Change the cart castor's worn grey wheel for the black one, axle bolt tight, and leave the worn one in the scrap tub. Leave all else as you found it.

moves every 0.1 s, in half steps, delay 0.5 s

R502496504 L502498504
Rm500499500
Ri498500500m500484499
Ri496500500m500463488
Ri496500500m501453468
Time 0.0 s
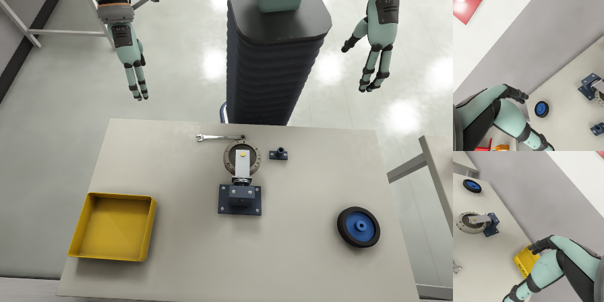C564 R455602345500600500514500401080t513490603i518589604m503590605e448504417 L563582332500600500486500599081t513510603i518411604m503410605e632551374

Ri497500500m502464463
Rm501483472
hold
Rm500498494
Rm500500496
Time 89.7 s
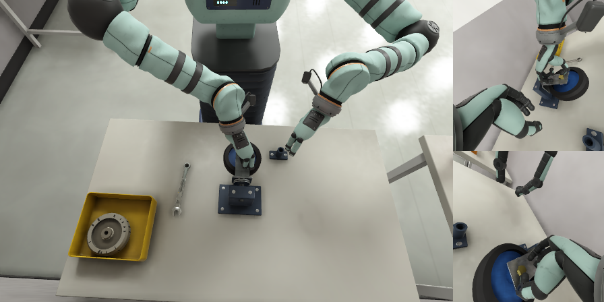C564 R514653317500600500540500408014t509520591i514556591m506537562e444568354 L546636319494600493562509578021t513478605i518444605m503444605e625605379

R459498477
R478498470
R503496468
R525496482
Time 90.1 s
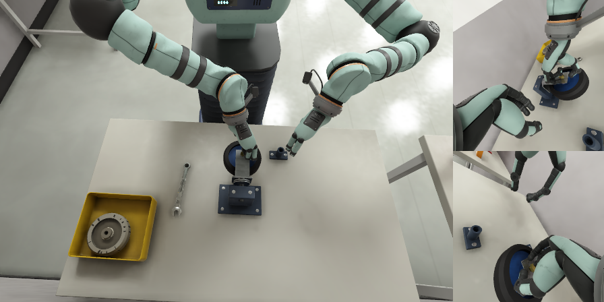C564 R515654323500600500540500408011t515523590i514556591m506537562e444568354 L547637319494600493562509578021t513478605i518444605m503444605e626605379

R539498498
R539498513
R534496529
R521498539
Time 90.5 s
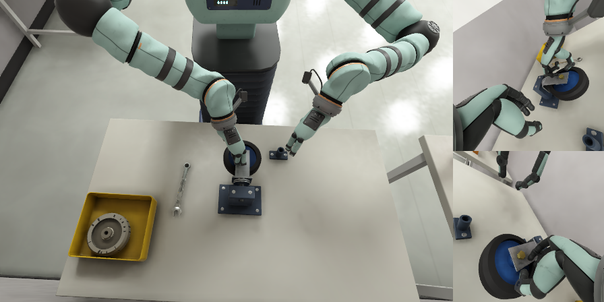C564 R509654319500600500540500408011t514523590i514557591m506537562e439567355 L546636319494600493562509578021t513478605i518444605m503444605e626605379

R507498541t509500500
R483498525t505500500e482492504
R463498505t502500500
R456498489t500500501
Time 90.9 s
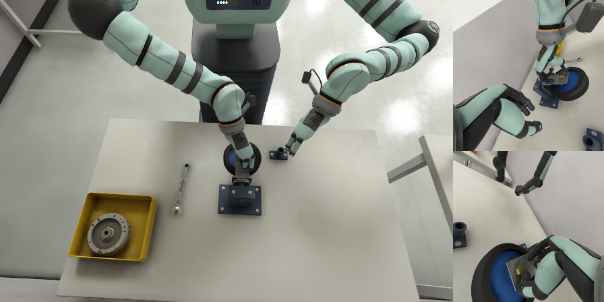C564 R514654317500600500540500408011t507523590i514556591m506537562e445568354 L546636319494600493562509578021t513478605i518444605m503444605e625605379

R457500477t499500500
R476498471i500496499
R503496468
R527498482
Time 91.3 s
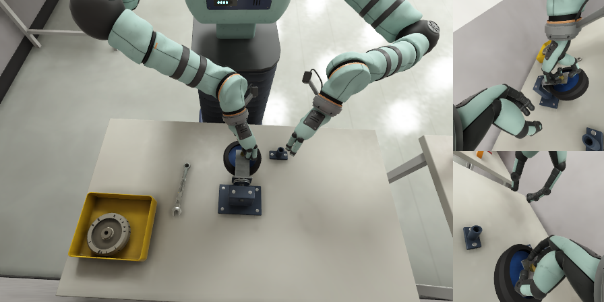C564 R516654323500600500540500408011t514522590i514556591m506537562e444568354 L546636319494600493562509578021t513478605i518444605m503444605e626605379

R539498500
R539496513
R534496527
R520498535t507503499e517496499
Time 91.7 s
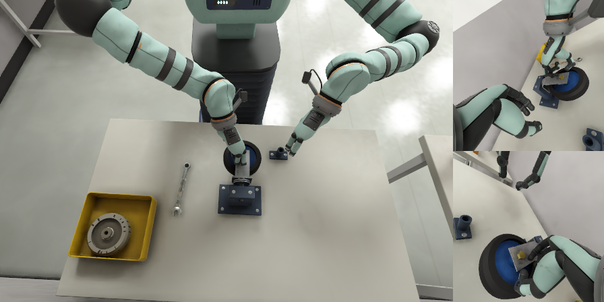C564 R508654319500600500540500408012t514522591i514557591m506537562e439567355 L546636319494600493562509578021t513478605i518444605m503444605e625605379

R500498535t507504499
R477498523t502501500
R461498506
R457498491t499499500
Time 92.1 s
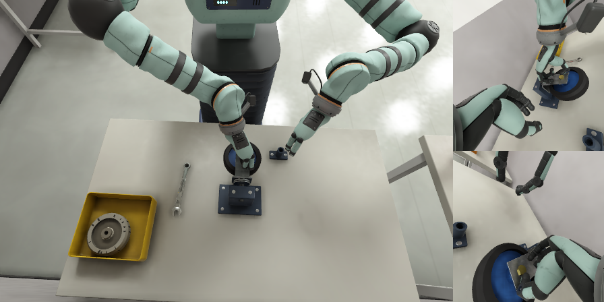C564 R514654317500600500540500408014t508520591i514556591m506537562e445568354 L546636319494600493562509578021t513478605i518444605m503444605e625605379

R461498480
R489498485t499500500
R524496494
R527496501
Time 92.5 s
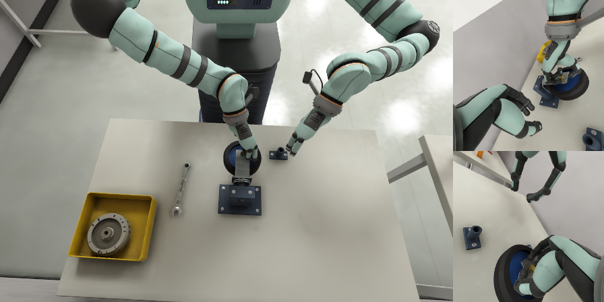C564 R515654323500600500540500408011t516523590i514556591m506537562e444567354 L547637319494600493562509578021t513478605i518444605m503444605e626605379

R512496501
R503498501
hold
hold
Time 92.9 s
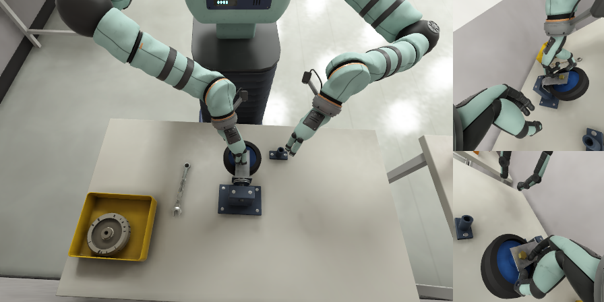C564 R509654320500600500540500408012t515522590i514557592m506537562e440567355 L546637319494600493562509578021t513478605i518444605m503444605e625605379

hold
R510496517
R517496529
R496496521
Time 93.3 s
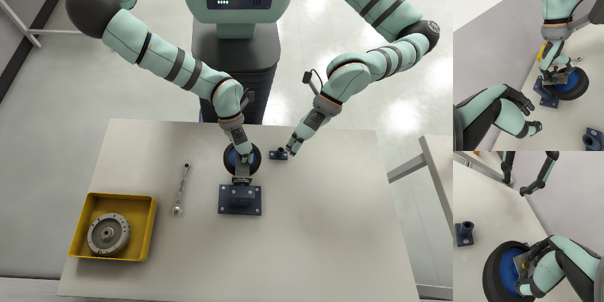C564 R513654320500600500540500408011t514522591i514556591m506537562e443568354 L546637319494600493562509578021t513478605i518444605m503444605e626605379

R471498504e482494504
R459498487
R455500472i499498500
R473500468i499496499
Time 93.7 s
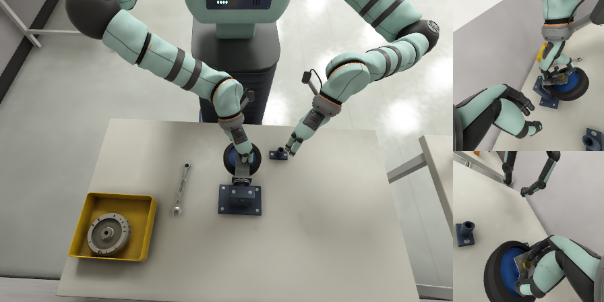C564 R513654320500600500540500408011t514522591i514556591m506537562e444568354 L546636319494600493562509578021t513478605i518444605m503444605e626605379

R501498469
R528496483
R542496501
R542496516
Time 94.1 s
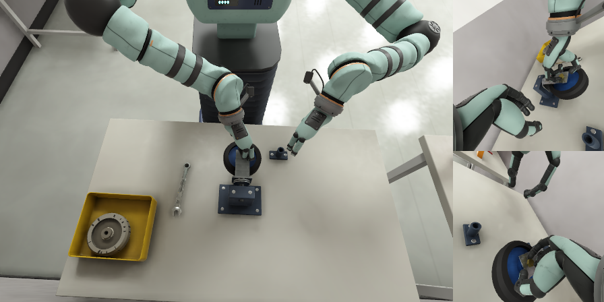C564 R512653322500600500541500409013t514522591i515560592m506537562e441567355 L548637319494600493562510578021t513478605i518444605m503444605e626605379

R533496529
R517498538t507502500
R497500534t507503499
R477498521t502501500
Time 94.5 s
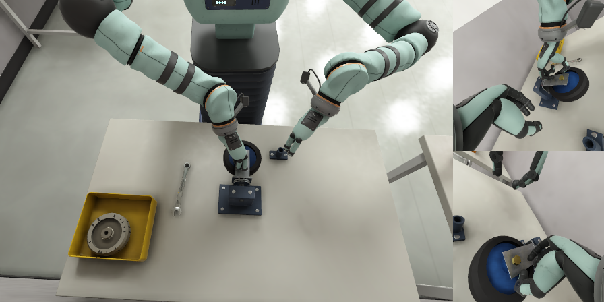C564 R511654316500600500540500408011t514522591i514556591m506537562e442567354 L545636319494600493562509578021t513478605i518444605m503444605e625605379

R460498504e467492506
R458498488t499500500e472492506
R459498477
R481498471
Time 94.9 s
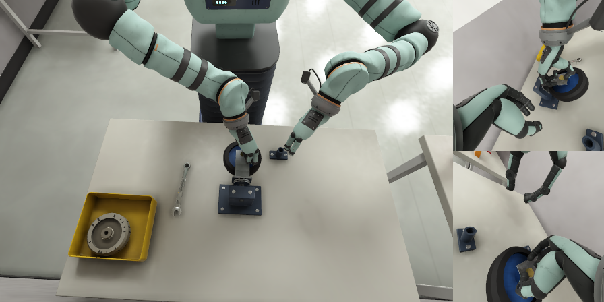C564 R517654321500600500540500408012t513522591i514556591m506537562e447568354 L546636319494600493562509578021t513478605i518444605m503444605e625605379

R507496471i500499500
R528496483
R539498498
R540498515
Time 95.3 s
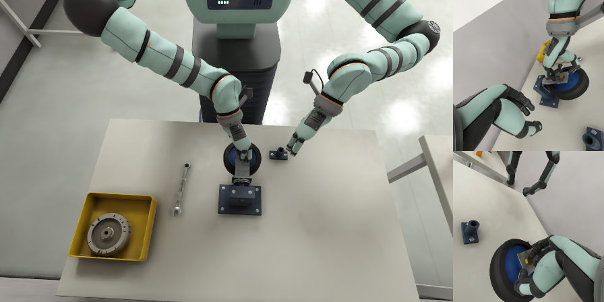C564 R511654322500600500540500408013t515523591i514559592m506537562e441567355 L547637319494600493562509578021t513478605i518444605m503444605e626605379

R533496529
R520498539
R504498538t509501500
R479498522t503500500e477494503
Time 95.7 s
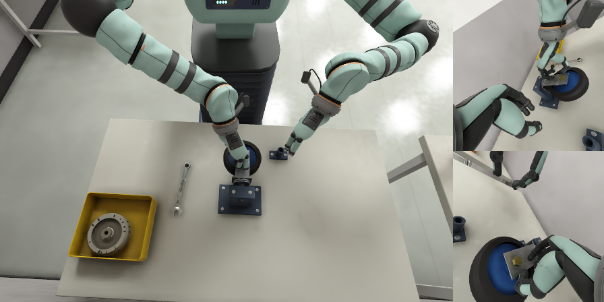C564 R511654316500600500540500408011t514523590i514556592m506537562e443567354 L546636319494600493562509578021t513478605i518444605m503444605e625605379

R460498504t501500500e469494505
R458498488t499500500e469498505
R459498477e476500504
R478498470i500496499e494502501
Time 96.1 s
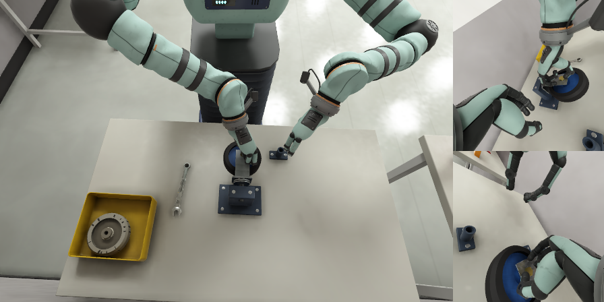C564 R516654321500600500540500408012t512522591i514556592m506537562e447568354 L545636319494600493562509578021t513478605i518444605m503444605e625605379

R506498469e518502496
R529498481
R539496500i500501500
R539496518
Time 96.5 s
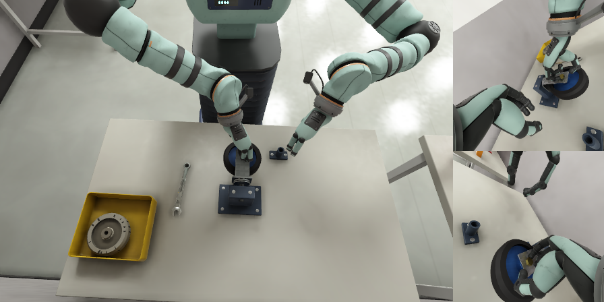C564 R512654322500600500540500408013t515522591i514560592m506537562e441567355 L547637319494600493562509578021t513478605i518444605m503444605e626605379

R533498529
R519498538
R501498537t509502499
R477498521t503501499
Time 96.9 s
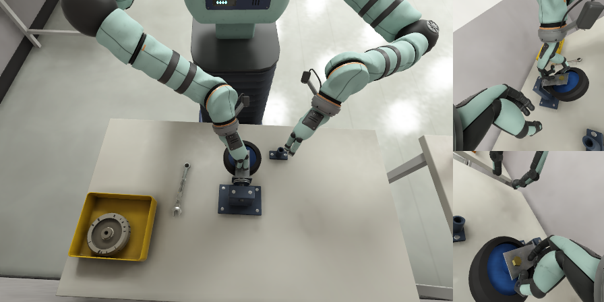C564 R511654316500600500540500408011t514522591i514556591m506537562e443567354 L546636319494600493562509578021t513478605i518444605m503444605e625605379

R460498504t500500499
R458498490t499500500
R462498479i500496499e480494504
R494498485i500495499
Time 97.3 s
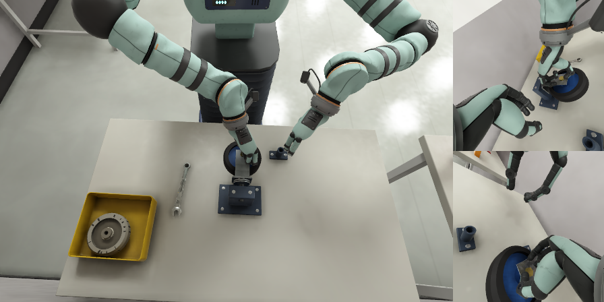C564 R516654320500600500540500408013t511521591i514557591m506537562e447567354 L545636319494600493562509578021t513478605i518444605m503444605e625605379

R524498496i500498500
R526498499
Ri500501500
hold
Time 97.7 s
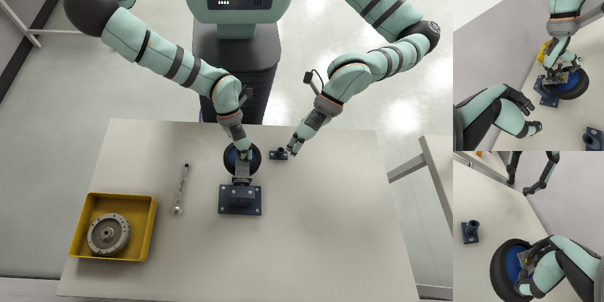C564 R511654322500600500540500408013t515522590i514560592m506537562e441567355 L547637319494600493562509578021t513478605i518444605m503444605e626605379

hold
hold
hold
R512496517
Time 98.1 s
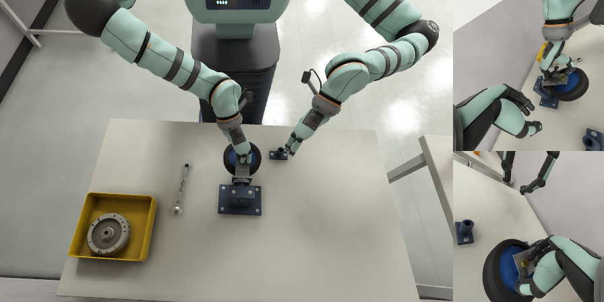C564 R513654320500600500540500408011t515523590i514556591m506537562e444567354 L546636319494600493562509578021t513478605i518444605m503444605e625605379

R519496529
R498498521
R471498504
R462496488
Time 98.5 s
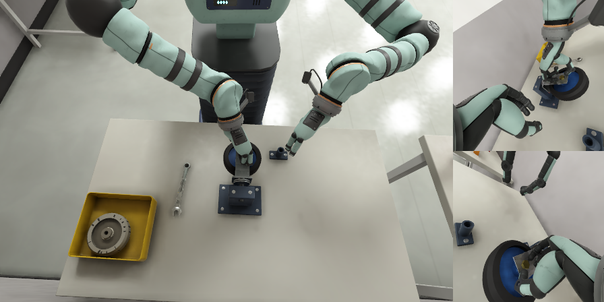C564 R513654320500600500540500408011t515523590i514557591m506537562e444567354 L546636319494600493562509578021t513478605i518444605m503444605e626605379

R462498478i500496499
R481498471i500496500e498498501
R505498472i500499500
R527496486
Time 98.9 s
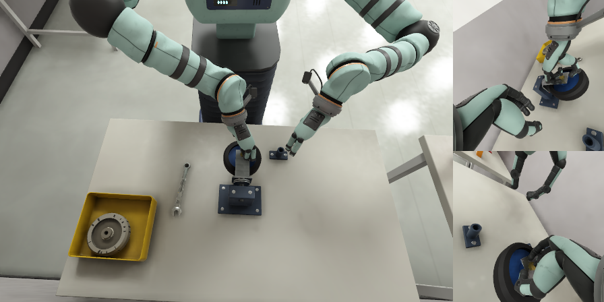C564 R515654323500600500540500408011t515523590i514557591m506537562e445567354 L546637319494600493562509578021t513478605i518444605m503444605e626605379

R538496503
R538496516
R534498527
R519498533t506502499
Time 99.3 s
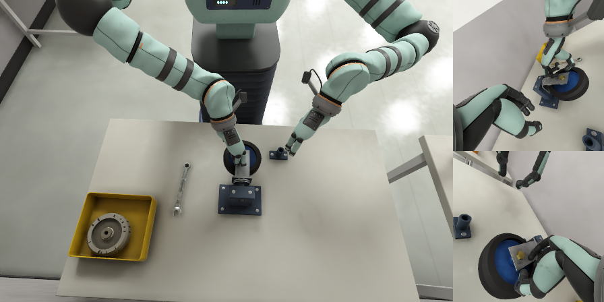C564 R509654320500600500540500408012t515522590i515557591m506537562e440566355 L546636319494600493562509578021t513478605i518444605m503444605e625605379

R497498532t505502499
R476498519t501501500
R460498504e469494505
R458496490t499500500e474494505
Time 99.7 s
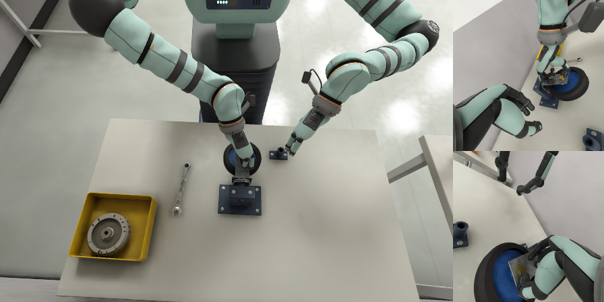C564 R514654318500600500540500408013t509521591i514556591m506537562e446567354 L546636319494600493562509578021t513478605i518444605m503444605e625605379

R462498479e476498504
R494500487i500496499e504504498
R524498496i500499500e526504495
R524496500e523500497
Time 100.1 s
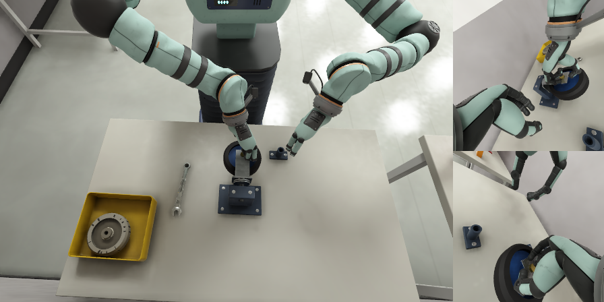C564 R515654323500600500540500408011t515523590i514556591m506537562e445567354 L547637319494600493562509578021t513478605i518444605m503444605e626605379

hold
hold
hold
hold
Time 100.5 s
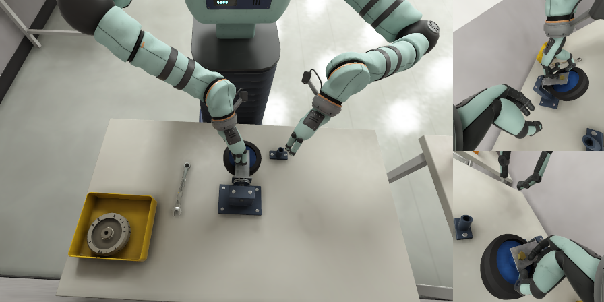C564 R510654320500600500540500408011t515523590i515556591m506537562e441566355 L546636319494600493562509578021t513478605i518444605m503444605e626605379

R499498503
R507498510
R519496524
R509496525
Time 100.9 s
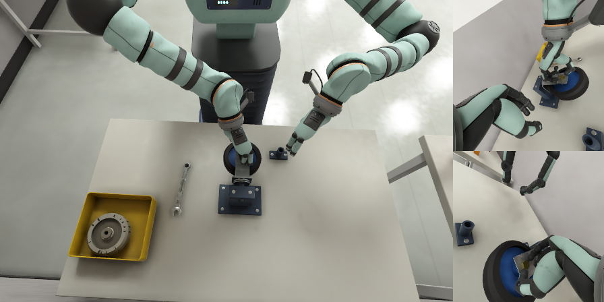C564 R513654320500600500540500408011t515523590i514556591m506537562e444566354 L546637319494600493562509578021t513478605i518444605m503444605e626605379

R481498511
R464498494
R456500480
R457500467
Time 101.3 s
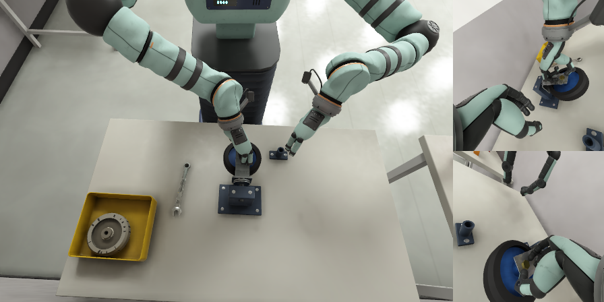C564 R513654320500600500540500408011t515523590i514556591m506537562e445566354 L546636319494600493562509578021t513478605i518444605m503444605e626605379

R466500454
R492500506501500497500t500499500i497500500 B500500500
hold
hold
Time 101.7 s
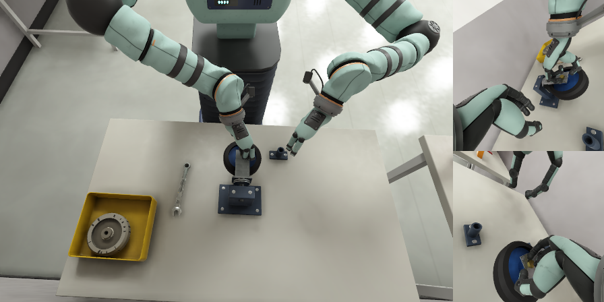C564 R514654323500600500541500409012t515523590i516558592m506537562e443566354 L547637319494600493562510578021t513478605i518444605m503444605e626605379

hold
Ri500499500
R504498505t500501500
R509498496t500504499i501495498m500500499
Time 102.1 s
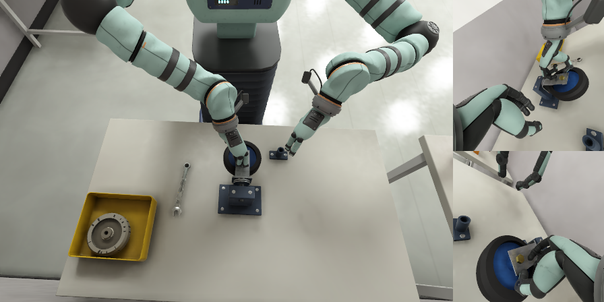C564 R510654320501600501542500409011t515523590i515556591m506537562e441567355 L545637319494600493562509578021t513478605i518444605m503444605e625605378

R511498491i501494498m500500497
R508498494t500499500i500499500m499500500
Rt500498501
hold
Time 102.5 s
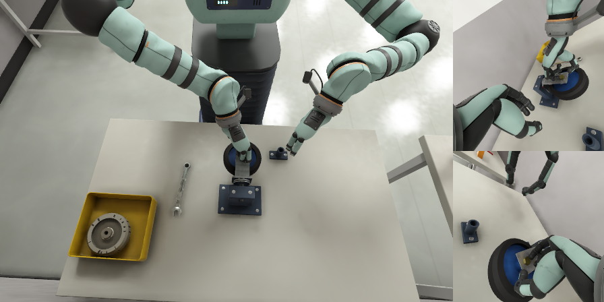C564 R512654322501600500542500409013t514522590i514559592m506537562e442567355 L547636319494600493562509578021t513478605i518444605m503444605e626605379

Rm500500501
R496484502t500498500i500502500
R496448502e498458510
R493422499500496500500
